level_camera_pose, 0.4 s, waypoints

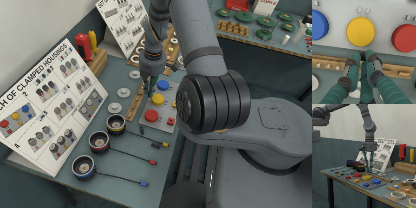R 38 657 589, 1 100 0, 56 -1 -83, 12. Base. Camera 1521, 8 78 62, 99 -10 0
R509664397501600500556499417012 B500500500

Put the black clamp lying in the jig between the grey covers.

R493666414500600501580501440004
